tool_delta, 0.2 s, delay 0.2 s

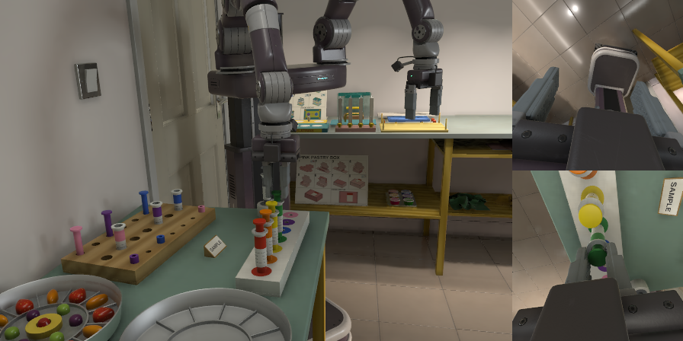R 32 302 902, -1 100 0, -96 -1 27, 23. L 470 199 1245, 0 100 0, -85 0 -52, 94. Base. Camera 450, -1 27 96, 100 5 0

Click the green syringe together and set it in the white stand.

R499500506500500500493 L500500500500500500500 B500500500
